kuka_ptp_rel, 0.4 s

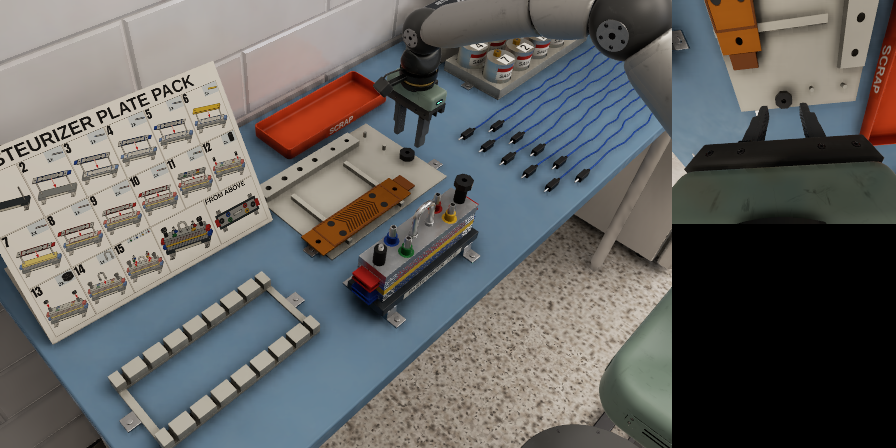R joints -4 50 -5 73 5 58 -91, 676 12 930, -1 0 -100, 100 -2 -1, 44. Torso joints 548. Base. Camera 95 825 1724, 47 -50 -73, -70 -71 4

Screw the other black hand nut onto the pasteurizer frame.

PTP_REL {A1 0.15, A2 1.02, A3 0.13, A4 0.07, A5 0.00, A6 -1.06, A7 -0.07}
